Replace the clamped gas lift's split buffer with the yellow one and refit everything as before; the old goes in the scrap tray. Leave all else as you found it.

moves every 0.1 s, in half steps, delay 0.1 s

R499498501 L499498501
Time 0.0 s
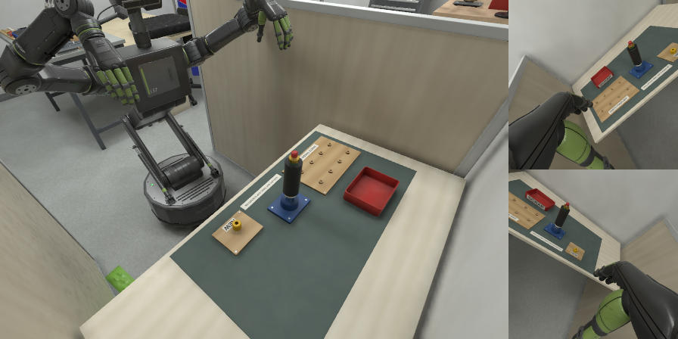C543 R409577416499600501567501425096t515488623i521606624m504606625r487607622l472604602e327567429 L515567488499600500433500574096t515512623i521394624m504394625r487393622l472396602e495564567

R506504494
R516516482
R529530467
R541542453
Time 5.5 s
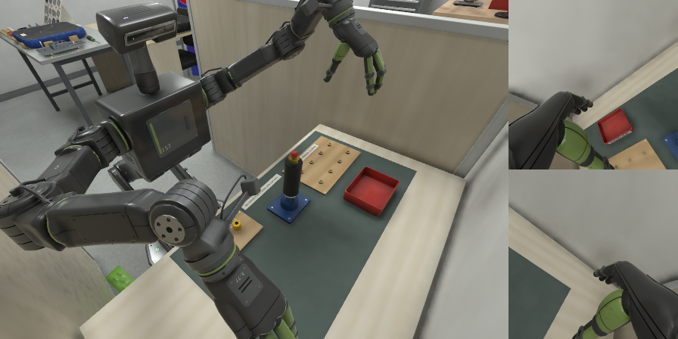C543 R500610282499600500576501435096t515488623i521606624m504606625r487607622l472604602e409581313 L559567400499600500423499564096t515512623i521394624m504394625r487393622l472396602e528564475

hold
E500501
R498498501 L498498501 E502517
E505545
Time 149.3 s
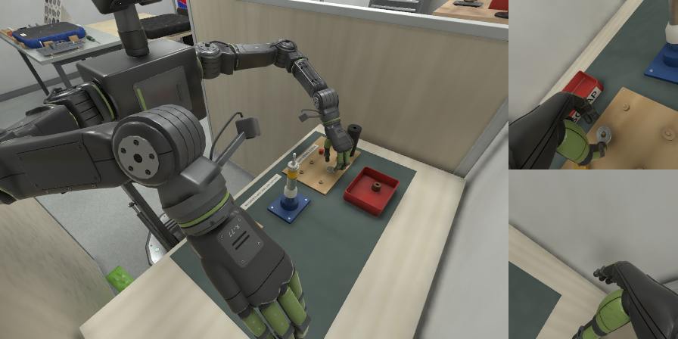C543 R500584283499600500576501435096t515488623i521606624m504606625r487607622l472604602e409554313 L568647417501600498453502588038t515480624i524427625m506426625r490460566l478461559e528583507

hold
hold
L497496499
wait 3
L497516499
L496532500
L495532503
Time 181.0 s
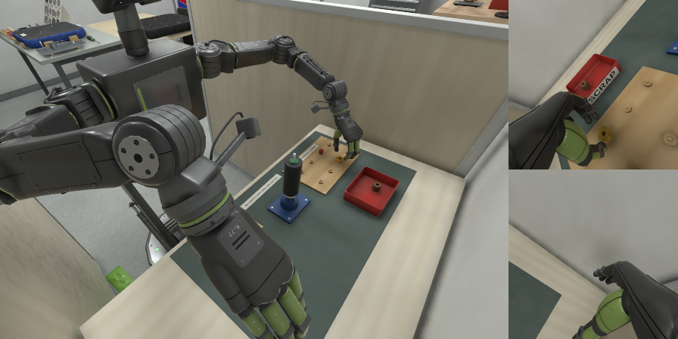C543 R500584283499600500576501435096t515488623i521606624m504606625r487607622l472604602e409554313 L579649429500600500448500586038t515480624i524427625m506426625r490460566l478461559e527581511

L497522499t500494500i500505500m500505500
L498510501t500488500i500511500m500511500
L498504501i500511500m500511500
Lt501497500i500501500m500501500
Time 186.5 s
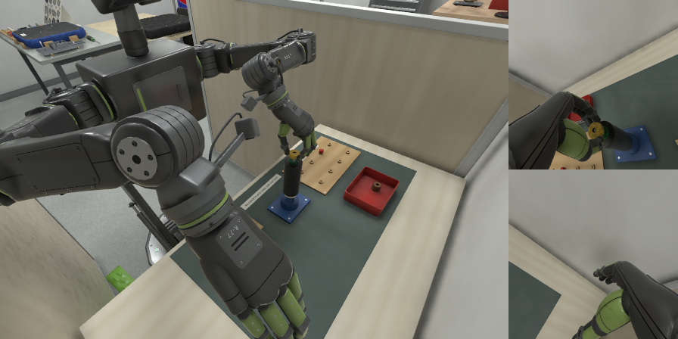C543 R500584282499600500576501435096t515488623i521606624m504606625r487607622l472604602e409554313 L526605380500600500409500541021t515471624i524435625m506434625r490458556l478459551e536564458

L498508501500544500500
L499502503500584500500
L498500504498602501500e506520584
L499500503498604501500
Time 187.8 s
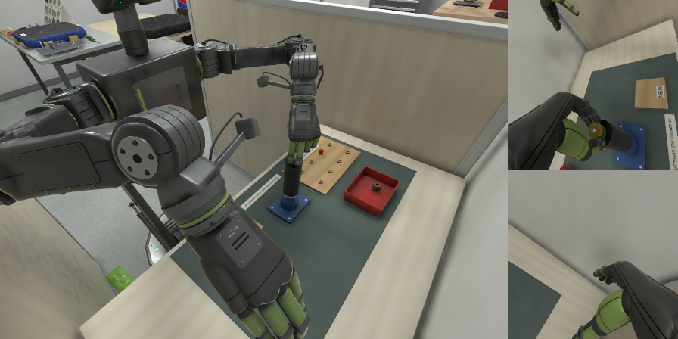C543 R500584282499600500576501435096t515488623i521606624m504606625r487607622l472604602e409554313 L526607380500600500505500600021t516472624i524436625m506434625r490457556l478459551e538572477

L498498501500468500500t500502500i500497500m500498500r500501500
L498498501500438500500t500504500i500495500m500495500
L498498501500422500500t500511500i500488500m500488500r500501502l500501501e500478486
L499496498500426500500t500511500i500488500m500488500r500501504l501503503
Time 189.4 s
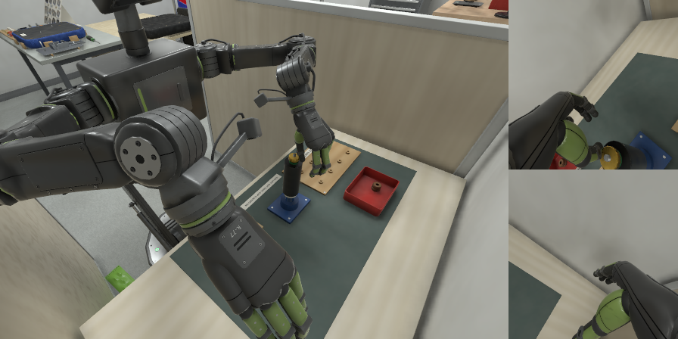C543 R500584282499600500576501435096t515488623i521606624m504606625r487607622l472604602e409554313 L532607370500600500448500586039t511475623i524422625m506421625r490460566l479461559e537568465

L468500506t508504501
L474500515t506508502
L485500524t503510502
L492500529t500512502
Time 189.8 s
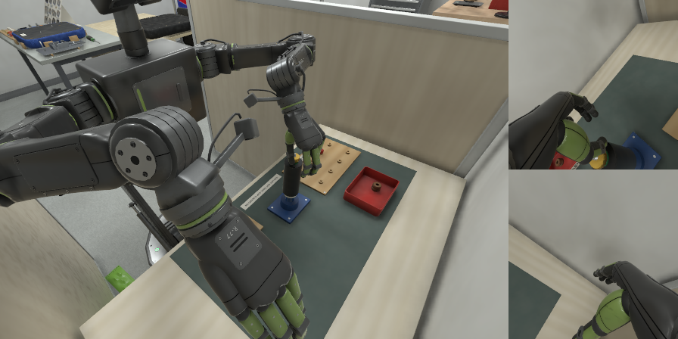C543 R500584282499600500576501435096t515488623i521606624m504606625r487607622l472604602e409554313 L527607371500600500448500586039t522476624i524422625m506421625r490460566l479461559e537567465

L502502529t497512501
L512502526t494511500
L521500518t492508500
L526500512t490504500
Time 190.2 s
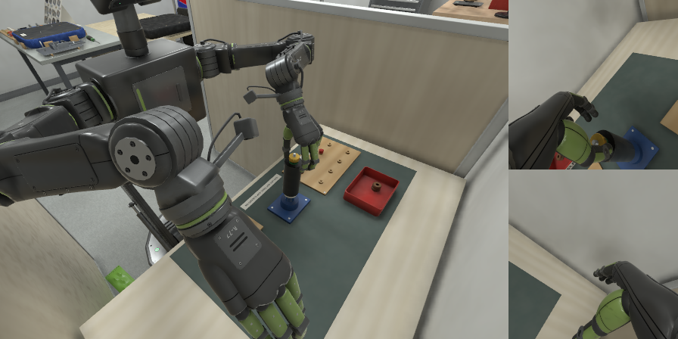C543 R500584282499600500576501435096t515488623i521606624m504606625r487607622l472604602e409554313 L528607375500600500448500585051t522488625i524422625m506422625r490460566l479461559e538568469

L526500500t490499500
L522498490t492495499
L514498481t495492499
L505498478t498490499
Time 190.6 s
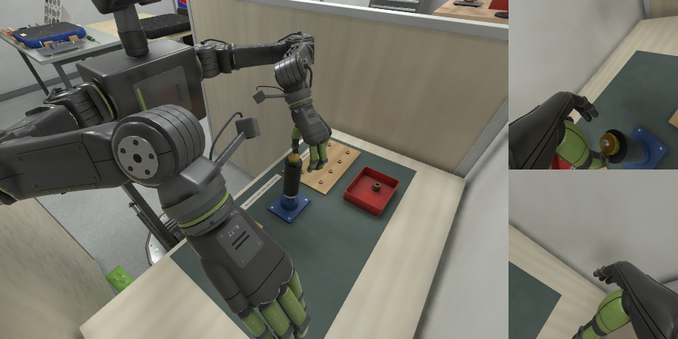C543 R500584283499600500576501435096t515488623i521606624m504606625r487607622l472604602e409554313 L533607374500600500448500585057t510494624i524422625m506422625r490460566l479461559e538568469

L494498475t501489500
L484496479t505489500
L474496486t509490501
L469498492t512493501
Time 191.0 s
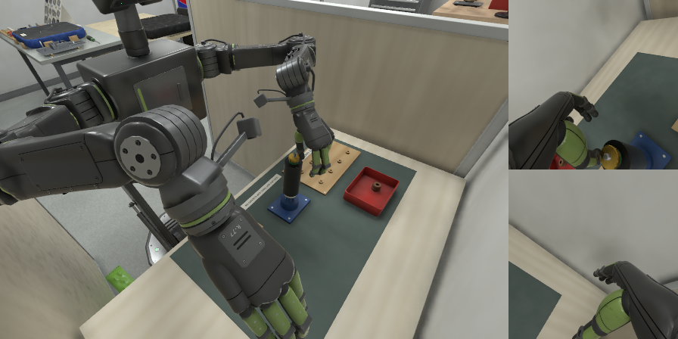C543 R500584283499600500576501435096t515488623i521606624m504606625r487607622l472604602e409554313 L532607370500600500448500586044t505480623i524422625m506422625r490460566l479461559e537568465

L466500503t514499502
L468500513t513505502
L479502523t509511502
L490502528t504513502
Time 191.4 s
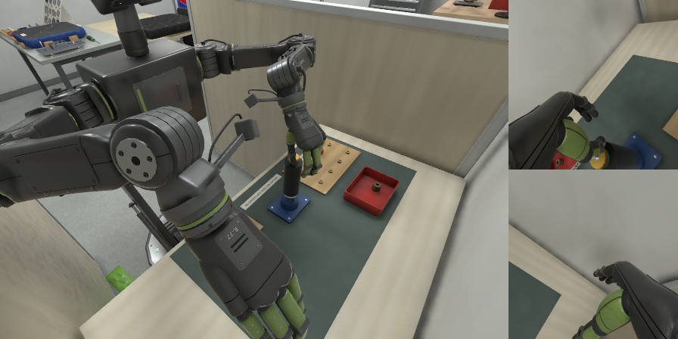C543 R500584282499600500576501435096t515488623i521606624m504606625r487607622l472604602e409554313 L527607371500600500448500586037t521474624i524422625m506422625r490460566l479461559e538568465

L502502529t500514501
L515500526t496513501e501498528
L521500518t494510500
L525500510t492506500
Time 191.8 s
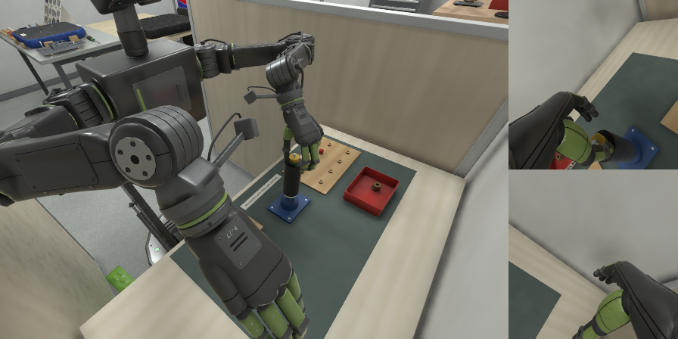C543 R500584282499600500576501435096t515488623i521606624m504606625r487607622l472604602e409554313 L529607375500600500448500585053t524490625i524422625m506422625r490460566l479461559e538568470

L524500501t491500500
L523500492t490495500
L515498483t491491499
L507498477t494488499
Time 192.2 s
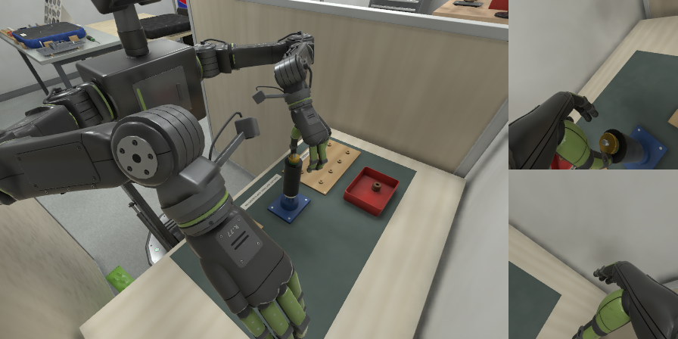C543 R500584283499600500576501435096t515488623i521606624m504606625r487607622l472604602e409554313 L533607374500600500448500585059t512496624i524422625m506422625r490460566l479461559e538568469

L494498475t499486499
L483498478t504487500
L473496484t508488500
L469498492t511492501
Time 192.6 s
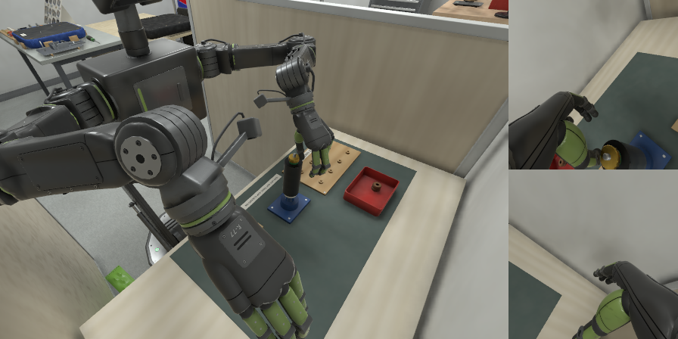C543 R501584283499600500576501435096t515488623i521606624m504606625r487607622l472604602e409554313 L532607370500600500448500586043t505480622i524422625m506422625r490460566l479461559e538568465

L466498503t513499501
L471500514t512505502
L482502524t509510502
L491502530t504512502
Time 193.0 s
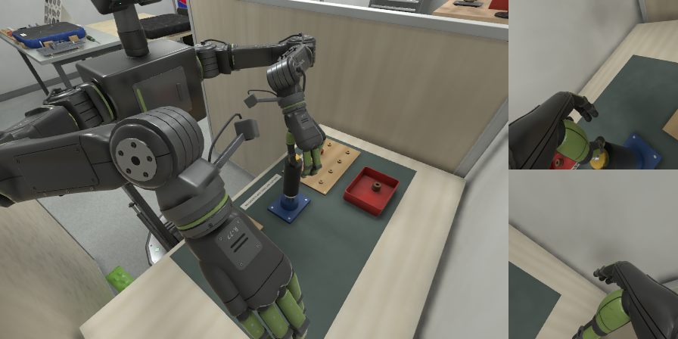C543 R500584282499600500576501435096t515488623i521606624m504606625r487607622l472604602e409554313 L527607371500600500448500586037t520473623i524422625m506422625r490460566l479461559e538568465

L502502529t500514502
L512502526t496514502
L509500518t493511501
Lt492507500
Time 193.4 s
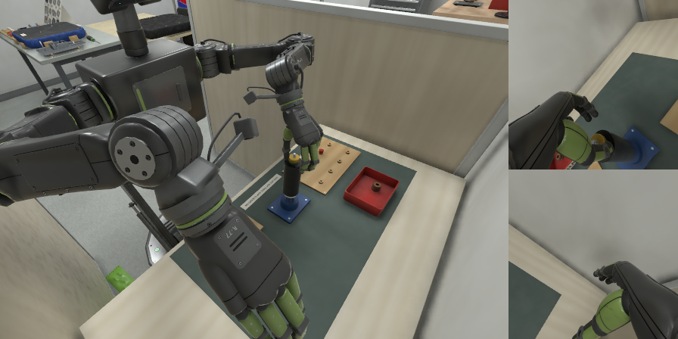C543 R500584282499600500576501435096t515488623i521606624m504606625r487607622l472604602e409554313 L528607375500600500448500585052t523489625i524422625m506422625r490460566l479461559e538569469

L502498503t491502499
Lt493499499
L501498502t497495499
L509500503t499493500
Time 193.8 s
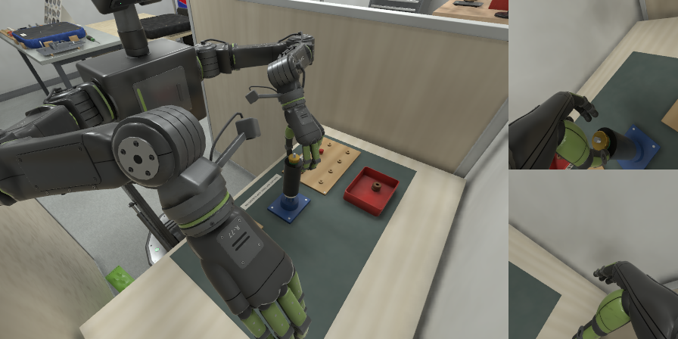C543 R500584282499600500576501435096t515488623i521606624m504606625r487607622l472604602e409554313 L528607376500600500448500586054t514491624i524422625m506422625r490460566l479461559e538569470

L519500504t500493500
L524500497t499492500e499494498
L523500488t499490500
L516500480t500488500
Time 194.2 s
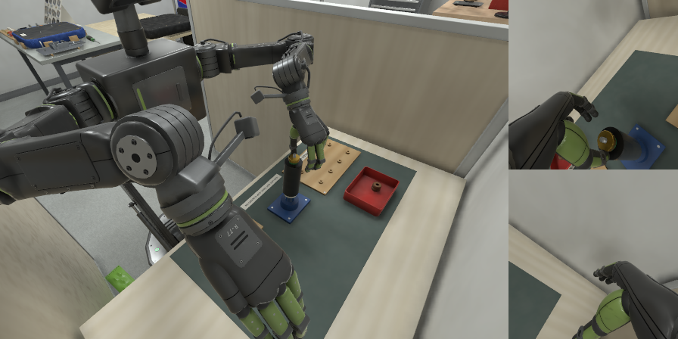C543 R500584283499600500576501435096t515488623i521606624m504606625r487607622l472604602e409554313 L533608375500600500448500586054t512491624i524422625m506422625r490460566l479461559e538568470

L504500476t502488500
L491498475t504489499
L482496479t506492499
L473498484t508496500
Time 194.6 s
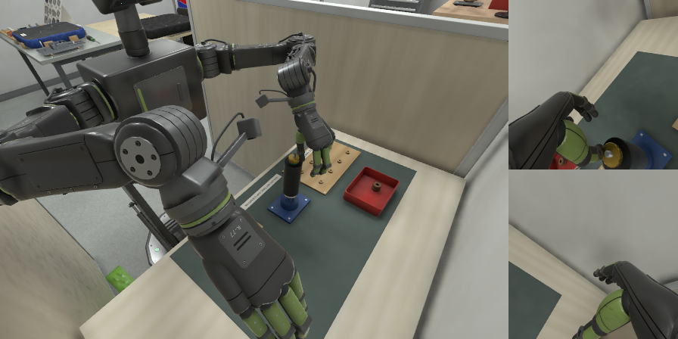C543 R500584282499600500576501435096t515488623i521606624m504606625r487607622l472604602e409554313 L534608371500600500448500586042t510479624i524422625m506422625r490460566l479461559e538568467

L470498493t508502501
L470500505t507505501
L474500515t506509501
L482502524t503511501
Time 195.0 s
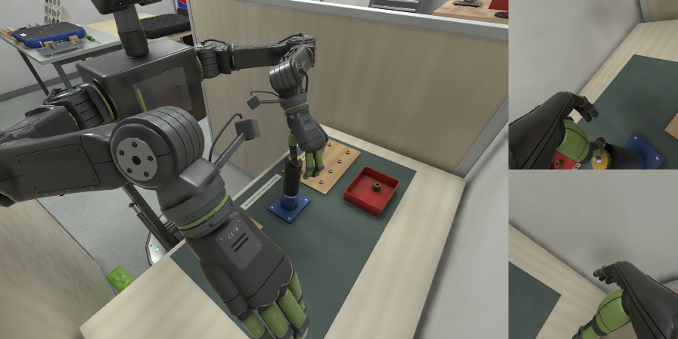C543 R500584282499600500576501435096t515488623i521606624m504606625r487607622l472604602e409554313 L528608370500600500449500586037t519474623i524422625m506422625r490460566l479461559e537568465

L492502529t500513502
L502502529t496514501
L513502527t494512501
L522500519t491509500
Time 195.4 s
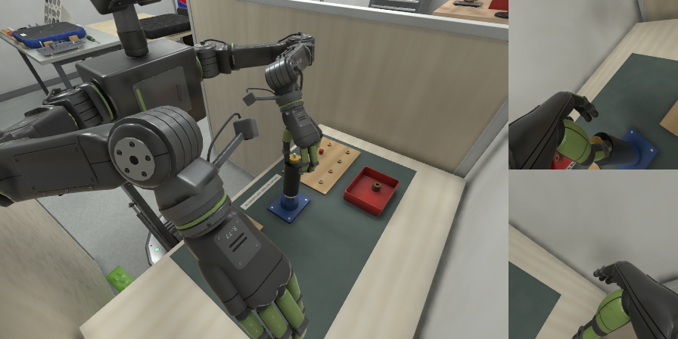C543 R500584282499600500576501435096t515488623i521606624m504606625r487607622l472604602e409554313 L527608375500600500448500586051t523488624i524422625m506422625r490460566l479461559e538568469

L526500512t490504500
L525500498t491499500
L521500489t493495500
L513498482t497493500
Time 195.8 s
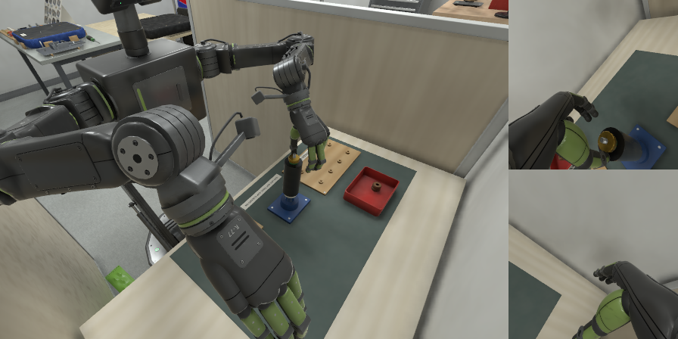C543 R500584283499600500576501435096t515488623i521606624m504606625r487607622l472604602e409554313 L533608375500600500448500586057t512494624i524422625m506422625r490460566l479461559e538569470

L503498479t500491500
L492498477t503490500
L484498479t505491500
L474498486t509491500
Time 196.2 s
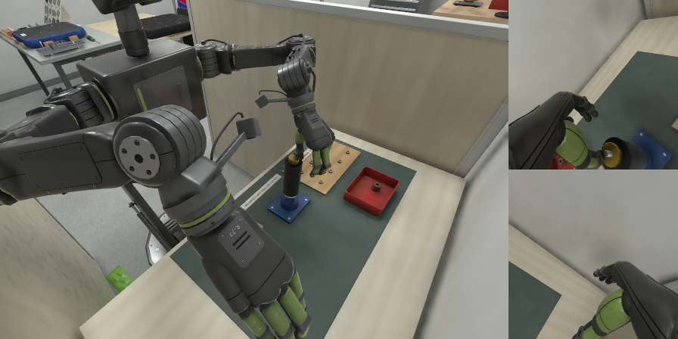C543 R500584283499600500576501435096t515488623i521606624m504606625r487607622l472604602e409554313 L533608371500600500448500586050t505487624i524422625m506422625r490460566l479461559e538569466

L469498492t512494500
L465498501t515498501e500492496
L464500511t516504502
L471502521t517510503
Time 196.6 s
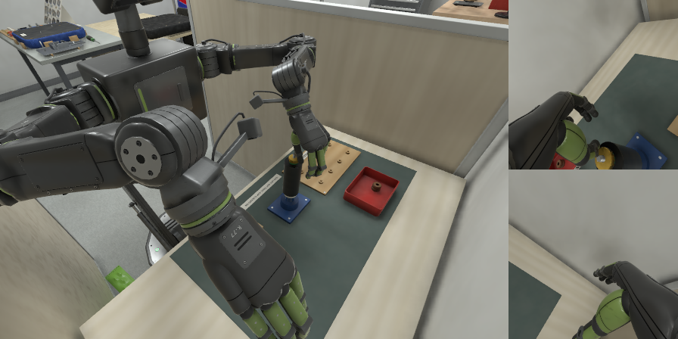C543 R500584282499600500576501435096t515488623i521606624m504606625r487607622l472604602e409554313 L530607370501600500449501586032t507469621i524422625m506422625r490460566l479461559e538568465

L477504527t518516503
L487504528t518524504
L497508528t515530504
L511512524t507534503
